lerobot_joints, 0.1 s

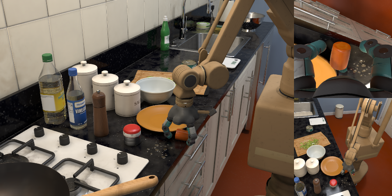R joints -47 45 154 0 90 -35, 373 370 26, 0 0 -100, 14 99 0, 75, tips 0 -48 120, 41 24 119, -41 24 119. Torso joints 171. Camera 28 1304 635, 42 -80 -43, -89 -46 -1
{"j1.pos": -47.2, "j2.pos": 44.7, "j3.pos": 153.9, "j4.pos": 0.1, "j5.pos": 89.9, "j6.pos": -34.8, "grip.pos": 56, "thumb_x.pos": 0.0, "thumb_y.pos": -48.0, "thumb_z.pos": 119.7, "index_x.pos": 41.2, "index_y.pos": 23.8, "index_z.pos": 119.1, "middle_x.pos": -41.2, "middle_y.pos": 23.8, "middle_z.pos": 119.1, "t1.pos": 171.3}

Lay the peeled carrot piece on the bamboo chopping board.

{"j1.pos": -47.2, "j2.pos": 44.7, "j3.pos": 153.9, "j4.pos": 0.1, "j5.pos": 89.9, "j6.pos": -34.9, "grip.pos": 50, "thumb_x.pos": 0.0, "thumb_y.pos": -43.0, "thumb_z.pos": 119.7, "index_x.pos": 37.2, "index_y.pos": 21.8, "index_z.pos": 119.1, "middle_x.pos": -37.2, "middle_y.pos": 21.8, "middle_z.pos": 119.1, "t1.pos": 171.3}
